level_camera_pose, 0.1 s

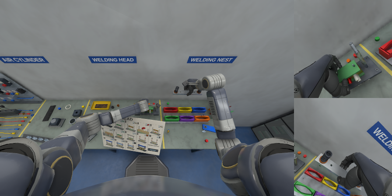R 271 514 417, 0 100 0, 0 0 100, 25, tips 15 27 124, 23 66 125, 6 66 125, -10 43 56, -22 42 51. L -4 745 425, 3 100 -3, -1 -3 -100, 22, tips 17 -21 107, 17 -72 107, 6 -45 64, -10 -42 58, -22 -41 52. Base. Head 0 54. Camera 821, 0 81 58, 100 0 0
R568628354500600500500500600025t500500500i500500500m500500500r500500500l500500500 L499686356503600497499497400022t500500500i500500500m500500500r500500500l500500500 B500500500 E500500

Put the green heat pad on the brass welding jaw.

R568628354500600500500500600010t501521493i499490497m499489496 L499688356503600496499496400007t499497499i501503499l501501501
